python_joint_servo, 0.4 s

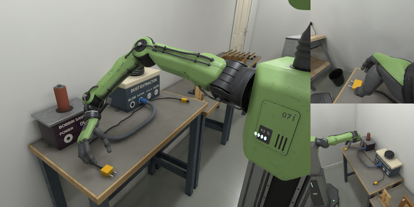R joints -46 106 79 57 110, 406 -418 78, -24 53 -82, 90 44 2, 58, tips 15 10 125, 21 84 125, 4 84 125, -12 83 122. Torso joints 657. Base. Camera 553 169 556, -49 -76 -43, -84 55 -1
arm.servo_j([-0.797, 1.851, 1.373, 0.991, 1.914])
arm.gripper.move(0.058)
arm.move_thumb(0.015, 0.010, 0.125)
arm.move_index(0.021, 0.084, 0.125)
arm.move_middle(0.004, 0.084, 0.125)
arm.move_ring(-0.012, 0.083, 0.122)
torso.move(0.657)
base.move(0.000, 0.000, 0.000)

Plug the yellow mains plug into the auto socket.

arm.servo_j([-0.845, 1.832, 1.474, 0.804, 1.822])
arm.gripper.move(0.030)
arm.move_thumb(0.016, 0.034, 0.121)
arm.move_index(0.020, 0.068, 0.124)
arm.move_middle(0.004, 0.074, 0.124)
arm.move_ring(-0.012, 0.080, 0.122)
